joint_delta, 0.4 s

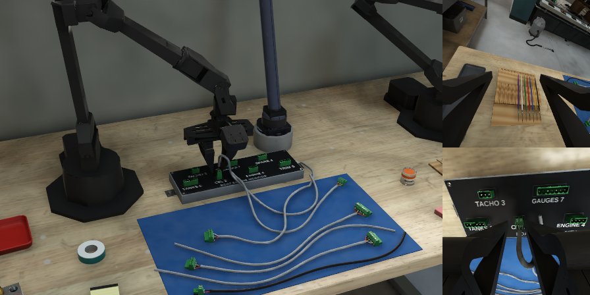R joints 76 -4 130 -2 56 77, 136 -204 53, 3 -3 -100, 0 100 -3, 22. L joints -45 -56 153 55 61 123, 282 487 193, 81 -20 -55, -3 -95 31, 66. Camera 1178 -603 785, -80 31 -52, 36 93 1

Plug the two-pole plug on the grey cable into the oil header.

R490464455503572486500
